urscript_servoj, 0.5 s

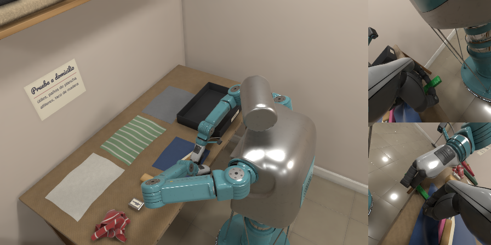R joints 80 28 -98 110 67 -43 0, 384 19 816, 0 0 -100, 8 100 0, 0, tips 15 43 124, 21 52 125, 4 50 125. L joints 94 39 -121 121 86 -29 -30, 316 72 797, 0 0 -100, 24 97 0, 4, tips 18 -32 107, 18 -59 108, 7 -45 62. Torso joints 267. Base. Camera -122 808 2006, 43 -60 -68, -84 -55 -6
servoj([1.3965, 0.4831, -1.7148, 1.9171, 1.1765, -0.7520, 0.0056]) # right
rq_move(255) # right
set_thumb([0.015, 0.043, 0.124]) # right
set_index([0.021, 0.052, 0.125]) # right
set_middle([0.004, 0.050, 0.125]) # right
servoj([1.6422, 0.6857, -2.1199, 2.1156, 1.5060, -0.5013, -0.5180]) # left
rq_move(243) # left
set_thumb([0.018, -0.032, 0.107]) # left
set_index([0.018, -0.059, 0.108]) # left
set_middle([0.007, -0.045, 0.062]) # left
set_torso([0.267])
set_base([0.000, 0.000, 0.0000])

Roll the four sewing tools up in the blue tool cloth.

servoj([1.3957, 0.4834, -1.7155, 1.9163, 1.1756, -0.7520, 0.0050]) # right
set_thumb([0.016, 0.048, 0.122]) # right
set_index([0.021, 0.049, 0.124]) # right
set_middle([0.004, 0.049, 0.125]) # right
servoj([1.6369, 0.7005, -2.1289, 2.1574, 1.4320, -0.4998, -0.4519]) # left
rq_move(255) # left
set_thumb([0.017, -0.034, 0.106]) # left
set_index([0.019, -0.052, 0.104]) # left
set_middle([0.007, -0.045, 0.063]) # left
